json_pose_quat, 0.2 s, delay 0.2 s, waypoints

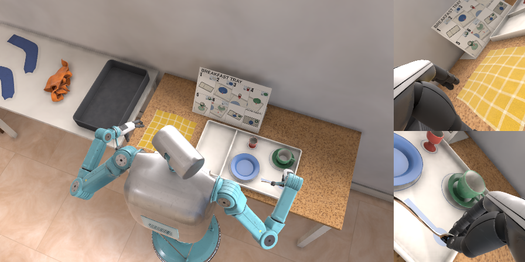R 308 -475 104, -21 -2 -98, 97 10 -21, 0, tips 15 38 124, 20 52 126, 4 52 125. L 298 371 133, 23 -11 -97, -88 40 -26, 96, tips 15 12 123, 21 -106 124, 4 -106 125. Base. Camera -365 -330 1847, 41 20 -89, 36 -93 -4
{"right": {"position": [0.308, -0.475, 0.104], "rotation": [0.071, -0.666, -0.739, 0.076], "gripper": 0.000, "thumb": [0.015, 0.038, 0.124], "index": [0.020, 0.052, 0.126], "middle": [0.004, 0.052, 0.125]}, "left": {"position": [0.298, 0.371, 0.133], "rotation": [0.070, -0.535, 0.835, -0.109], "gripper": 0.096, "thumb": [0.015, 0.012, 0.123], "index": [0.021, -0.106, 0.124], "middle": [0.004, -0.106, 0.125]}, "base": [0.000, 0.000, 0.000]}

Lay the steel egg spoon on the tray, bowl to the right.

{"right": {"position": [0.336, -0.480, 0.039], "rotation": [0.070, -0.666, -0.739, 0.076], "thumb": [0.017, 0.049, 0.120], "index": [0.021, 0.042, 0.122], "middle": [0.005, 0.048, 0.123]}, "left": {"rotation": [0.070, -0.535, 0.835, -0.108]}}
